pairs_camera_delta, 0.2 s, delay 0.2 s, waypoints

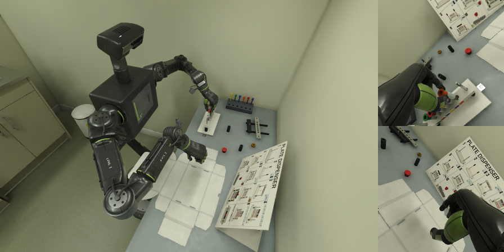R 39 158 855, -1 69 72, 100 0 2, 28, tips 15 17 124, 15 76 125, 6 43 74, -10 40 66, -21 39 59. L 132 -98 1120, -1 69 72, -87 -37 34, 3, tips 15 -33 124, 16 -56 125, 7 -45 63, -10 -42 56, -22 -42 51. Base. Camera 897, 1 -70 -72

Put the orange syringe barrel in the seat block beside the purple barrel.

R: position x=+0 y=+0 z=+0 grip=+1 thumb thumb_x=+0 thumb_y=-1 thumb_z=+0 index index_x=+1 index_y=+0 index_z=+0 middle middle_x=+0 middle_y=+0 middle_z=-1 ring ring_x=+0 ring_y=+1 ring_z=-1 little little_x=+1 little_y=+0 little_z=-2 | L: position x=+0 y=+5 z=+4 rotation rx=+0.1 ry=-0.1 rz=-0.4 grip=-3 thumb thumb_x=+1 thumb_y=-8 thumb_z=-3 index index_x=+1 index_y=+8 index_z=-3 middle middle_x=+0 middle_y=+0 middle_z=+1 ring ring_x=+0 ring_y=+1 ring_z=+1 little little_x=+1 little_y=+0 little_z=+0 | base forward=+0 left=+0 turn_left=+0.0
